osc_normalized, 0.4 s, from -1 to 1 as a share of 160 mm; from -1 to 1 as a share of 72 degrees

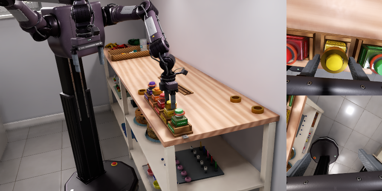R 464 -218 360, 0 0 -100, 0 -100 0, 110. L 605 104 99, 0 0 -100, 88 -47 0, 66. Base. Camera 1423 -830 639, -68 63 -36, 71 70 -10

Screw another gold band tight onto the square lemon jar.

[0.000, 0.000, 0.000, 0.000, 0.000, 0.000, -1.00, 0.005, 0.008, 0.000, 0.000, 0.001, 0.653, -0.20, 0.000, 0.000, 0.000]
